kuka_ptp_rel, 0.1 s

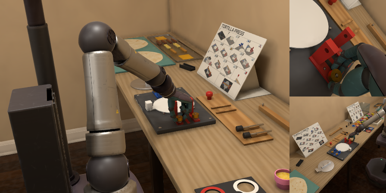R joints -79 25 -29 103 -21 25 53, 398 400 45, 0 0 -100, 94 34 0, 22, tips 15 27 125, 24 65 125, 6 64 126, -10 40 65, -21 39 60. Torso joints 580. Base. Camera -12 -822 682, 20 90 -39, 97 -25 -7

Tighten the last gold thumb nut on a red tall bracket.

PTP_REL {A1 -1.35, A2 0.37, A3 -1.27, A4 -0.13, A5 -0.40, A6 0.52, A7 2.08}
GRIP(6.7)
SET_thumb({thumb_x 0.2, thumb_y 7.1, thumb_z -1.8})
SET_index({index_x -0.9, index_y 1.4, index_z -0.9})
SET_middle({middle_x 0.0, middle_y 2.0, middle_z -1.9})
